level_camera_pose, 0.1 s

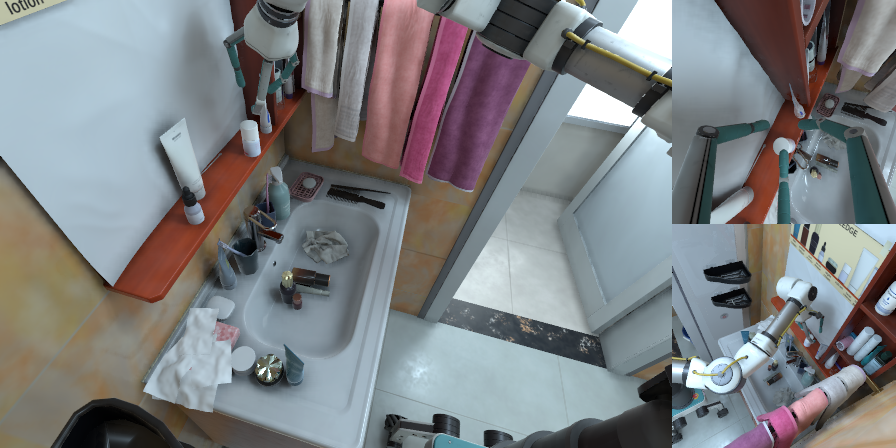R -135 349 643, -30 85 42, 84 45 -30, 50, tips 0 -32 199, 27 16 200, -27 16 199. Base. Camera 895, 5 75 66, 100 -6 0
R466587411470585542584545470050t500500500i500500500m500500500 B500500500

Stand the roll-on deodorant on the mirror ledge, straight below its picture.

R465590405462585536588546485051t500501500
